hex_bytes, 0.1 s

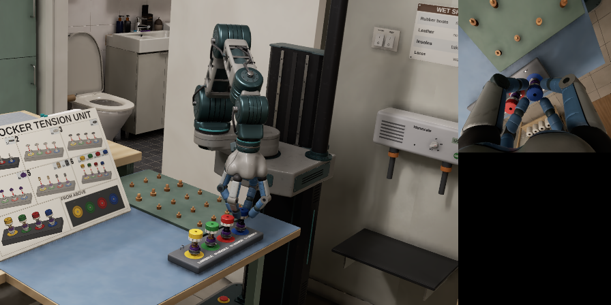R 88 636 1517, 1 100 0, 89 0 -45, 38, tips 0 -28 157, 28 0 158, 0 29 157, -29 0 157. Base. Camera 722, 3 31 95, 100 -9 0

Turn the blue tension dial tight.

80080080080F7ED56AC3F800800800800800800800800800800800800800800800
